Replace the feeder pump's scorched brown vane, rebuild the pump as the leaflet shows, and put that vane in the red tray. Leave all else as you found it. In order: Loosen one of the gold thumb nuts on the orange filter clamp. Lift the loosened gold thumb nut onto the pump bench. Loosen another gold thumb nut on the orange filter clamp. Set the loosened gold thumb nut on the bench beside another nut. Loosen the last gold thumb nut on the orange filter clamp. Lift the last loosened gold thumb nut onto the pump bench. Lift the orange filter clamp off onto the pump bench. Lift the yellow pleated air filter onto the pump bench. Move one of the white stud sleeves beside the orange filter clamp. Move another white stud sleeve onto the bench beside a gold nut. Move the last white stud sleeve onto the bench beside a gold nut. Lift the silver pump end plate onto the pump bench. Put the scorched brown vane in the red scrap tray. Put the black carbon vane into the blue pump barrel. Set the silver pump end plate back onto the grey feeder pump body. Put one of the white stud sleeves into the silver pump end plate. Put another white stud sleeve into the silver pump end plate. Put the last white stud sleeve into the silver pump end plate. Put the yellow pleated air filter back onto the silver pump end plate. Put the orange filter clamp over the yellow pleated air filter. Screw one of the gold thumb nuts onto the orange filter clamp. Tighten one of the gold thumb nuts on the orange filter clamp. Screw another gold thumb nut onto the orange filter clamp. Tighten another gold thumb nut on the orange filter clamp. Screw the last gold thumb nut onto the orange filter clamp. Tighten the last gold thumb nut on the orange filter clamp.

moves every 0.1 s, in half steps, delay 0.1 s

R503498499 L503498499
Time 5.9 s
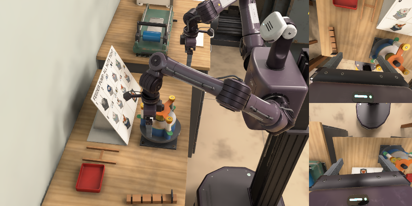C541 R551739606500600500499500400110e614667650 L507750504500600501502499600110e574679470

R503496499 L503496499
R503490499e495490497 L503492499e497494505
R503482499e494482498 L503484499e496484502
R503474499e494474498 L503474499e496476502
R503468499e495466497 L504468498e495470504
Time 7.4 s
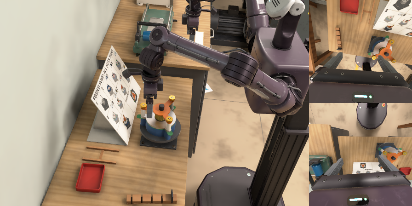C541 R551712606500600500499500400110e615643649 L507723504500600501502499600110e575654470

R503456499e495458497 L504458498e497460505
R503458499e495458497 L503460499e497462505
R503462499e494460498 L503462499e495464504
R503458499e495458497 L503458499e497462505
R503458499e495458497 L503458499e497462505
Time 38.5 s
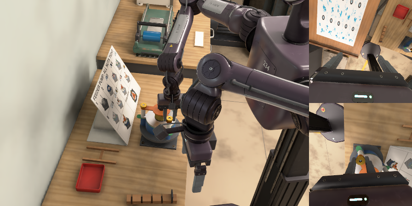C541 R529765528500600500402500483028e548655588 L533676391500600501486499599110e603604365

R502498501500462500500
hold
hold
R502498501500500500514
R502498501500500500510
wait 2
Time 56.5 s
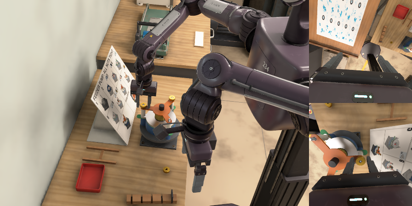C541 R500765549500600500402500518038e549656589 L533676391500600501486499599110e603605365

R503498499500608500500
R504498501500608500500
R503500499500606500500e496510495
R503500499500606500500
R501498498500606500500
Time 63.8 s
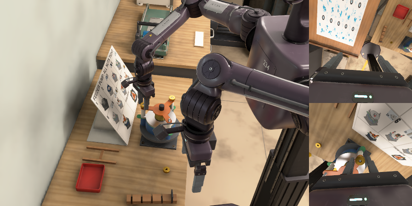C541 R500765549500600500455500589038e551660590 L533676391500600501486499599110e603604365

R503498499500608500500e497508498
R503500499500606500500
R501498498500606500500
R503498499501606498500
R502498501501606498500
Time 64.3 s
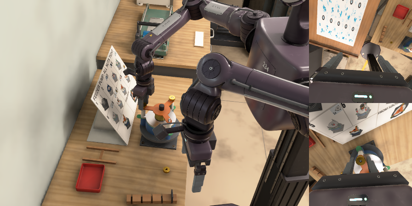C541 R500765549500600499554500584038e552663591 L533676391500600501486499599110e603605365

R503498499500608500500e498508496
R503500499502608501500
R503500499502606501500
R503498499500606500500
R503498499500606500500
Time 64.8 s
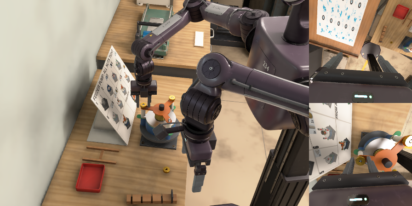C541 R500765549500600500600500497038e553665591 L533676391500600501486499599110e603604365

R503498499500606500500e497504498
R503498499500608500500
R501498498500608500500
R503500499500608500500
R503498499500606500500
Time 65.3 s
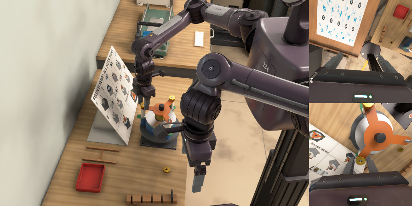C541 R500765549500600500549500413038e554667591 L533676391500600501486499599110e603605365

R503498499500598500500
R503498499500560500500
R503500499500520500500
hold
hold
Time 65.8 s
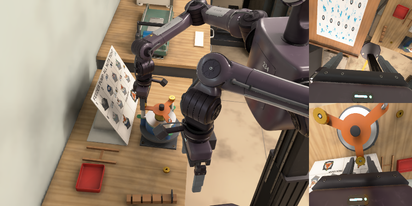C541 R500765549500600500483500402038e555670591 L533676391500600501486499599110e603605365

R502498501500500500462
hold
hold
hold
hold
R503498499
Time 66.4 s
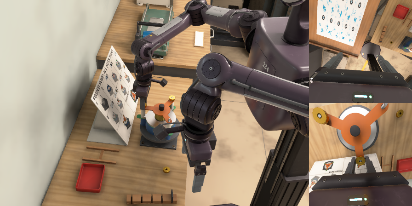C541 R500765549500600500483500402029e555670591 L533676391500600501486499599110e603605365

R503498499500492500500
R503498499500454500500e493494496
R503498499500414500500
R503498499500396500500
R503498499499394502500
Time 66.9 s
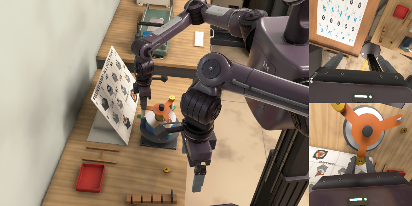C541 R500765549500600500527500404029e554668591 L533676391500600501486499599110e603604365

R502498501499394502500e492488497
R502498501500392500500
R502498501500392500500
R502498501500394500500
R502498501500394500500
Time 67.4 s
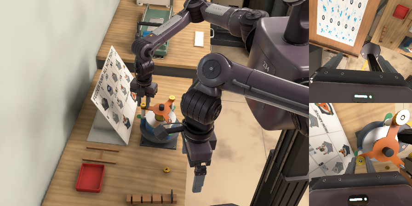C541 R500765549500600500597500474029e553666591 L533676391500600501486499599110e603605365

R502498501500392500500e491486496
R502498501500392500500
R502498501500394500500
R502498501500394500500
R502498501500394500500
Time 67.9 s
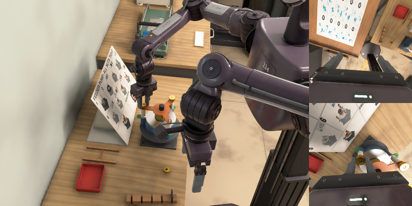C541 R500765549500600500572500570029e552663591 L533676391500600501486499599110e603605365

R502498501500394500500
R502498501500392500500e490486493
R502498501500392500500
R502498501500394500500
R502498501500394500500
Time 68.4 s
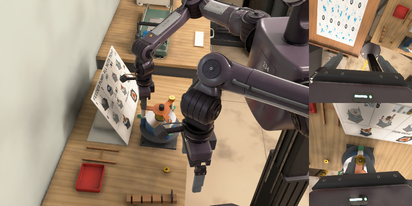C541 R500765549500600500477500597029e551660590 L533676391500600501486499599110e603605365

R502498501500392500500
R502498501500392500500e492484494
R500498500500392500500
R500498500500394500500
R502498501500402500500
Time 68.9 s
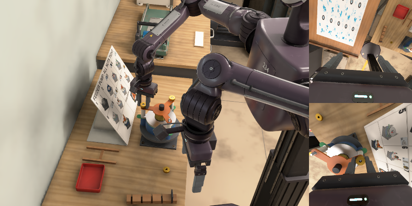C541 R500765549500600501405500530029e550657589 L533676391500600501486499599110e603605365

R502498501500438500500
hold
R503498499500496500500
hold
hold
R503498499500500500515
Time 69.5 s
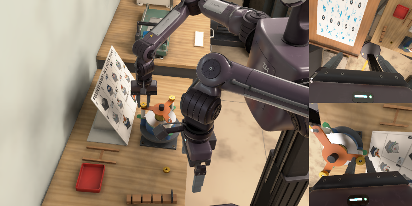C541 R500765549500600501400500493029e549656589 L533676391500600501486499599110e603605366

R503498499500500500509
hold
hold
hold
hold
R502498501500508500500
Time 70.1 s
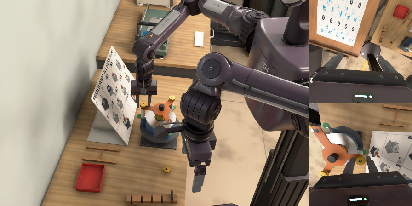C541 R500765549500600501400500493038e549656589 L533676391500600501486499599110e604605365

R502498501500546500500
R503498499500588500500
R503498499500604500500e499510497
R503500499500606500500
R503500499500606500500
